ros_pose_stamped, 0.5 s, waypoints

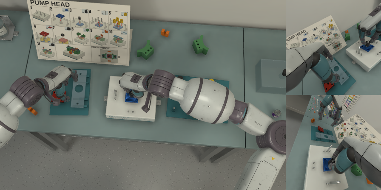R 700 94 114, -1 1 -100, 49 87 0, 8, tips 23 38 153, 24 75 155, 9 56 78. L 682 337 154, -5 -20 -98, -97 24 0, 43, tips 21 -15 153, 21 -101 154, 8 -55 93. Base. Camera 250 21 1437, 32 2 -95, 8 -100 1
right_pose: {position: {x: 0.7000, y: 0.0938, z: 0.1142}, orientation: {x: -0.254, y: -0.967, z: -0.004, w: 0.007}}
right_gripper: {position: 0.0076}
right_thumb: {thumb_x: 0.0230, thumb_y: 0.0375, thumb_z: 0.1529}
right_index: {index_x: 0.0238, index_y: 0.0751, index_z: 0.1546}
right_middle: {middle_x: 0.0089, middle_y: 0.0561, middle_z: 0.0784}
left_pose: {position: {x: 0.6823, y: 0.3366, z: 0.1542}, orientation: {x: 0.613, y: -0.783, z: 0.065, w: 0.081}}
left_gripper: {position: 0.0428}
left_thumb: {thumb_x: 0.0213, thumb_y: -0.0146, thumb_z: 0.1532}
left_index: {index_x: 0.0213, index_y: -0.1010, index_z: 0.1544}
left_middle: {middle_x: 0.0084, middle_y: -0.0547, middle_z: 0.0930}
base: {forward: 0.0000, left: 0.0000, turn_left: 0.000}

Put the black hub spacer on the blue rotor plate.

right_pose: {position: {x: 0.7000, y: 0.0937, z: 0.1021}, orientation: {x: -0.254, y: -0.967, z: -0.004, w: 0.006}}
right_gripper: {position: 0.0000}
right_thumb: {thumb_x: 0.0230, thumb_y: 0.0431, thumb_z: 0.1513}
right_index: {index_x: 0.0248, index_y: 0.0696, index_z: 0.1531}
right_middle: {middle_x: 0.0089, middle_y: 0.0562, middle_z: 0.0785}
left_pose: {position: {x: 0.6823, y: 0.3367, z: 0.1541}, orientation: {x: 0.613, y: -0.783, z: 0.065, w: 0.081}}
left_gripper: {position: 0.0431}
left_thumb: {thumb_x: 0.0213, thumb_y: -0.0142, thumb_z: 0.1532}
left_index: {index_x: 0.0213, index_y: -0.1007, index_z: 0.1544}
left_middle: {middle_x: 0.0085, middle_y: -0.0547, middle_z: 0.0931}
base: {forward: 0.0000, left: 0.0001, turn_left: 0.000}
